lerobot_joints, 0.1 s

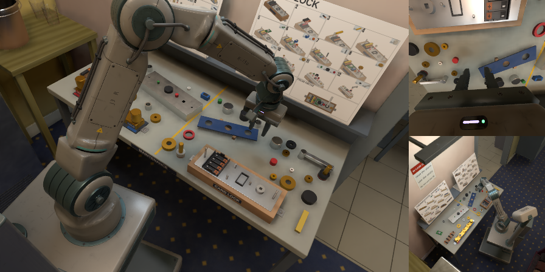R joints 16 28 -35 100 25 54 -47, 461 -340 135, 13 -2 -99, 23 97 1, 34. Torso joints 486. Base. Camera -171 -319 745, 65 15 -75, 34 -94 11
{"j1.pos": 15.5, "j2.pos": 27.6, "j3.pos": -34.9, "j4.pos": 99.6, "j5.pos": 24.6, "j6.pos": 53.5, "j7.pos": -47.2, "grip.pos": 31, "t1.pos": 486.2, "forward.pos": 0.0, "left.pos": 0.0, "turn_left.pos": 0.0}

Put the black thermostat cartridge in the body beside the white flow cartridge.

{"j1.pos": 23.5, "j2.pos": 33.7, "j3.pos": -34.2, "j4.pos": 89.9, "j5.pos": 27.5, "j6.pos": 57.8, "j7.pos": -52.9, "grip.pos": 31, "t1.pos": 486.1, "forward.pos": 0.0, "left.pos": 0.0, "turn_left.pos": 0.0}
